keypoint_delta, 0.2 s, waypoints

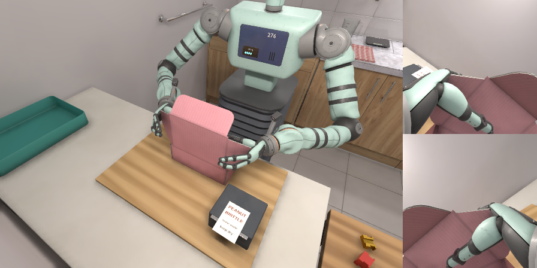R -80 421 507, 64 1 -77, -77 0 -64, 81, tips 13 -10 103, 17 90 104, 3 90 106. L 74 422 411, -97 0 24, 24 0 97, 81, tips 13 10 103, 18 -89 104, 3 -89 105. Base. Camera 600, 1 67 74, 100 -2 0

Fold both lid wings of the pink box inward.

R521501509486499476473498493t500500500i500500500m500499500 L499500523484500476507499472t500501500i500500500m500500500 B500500500
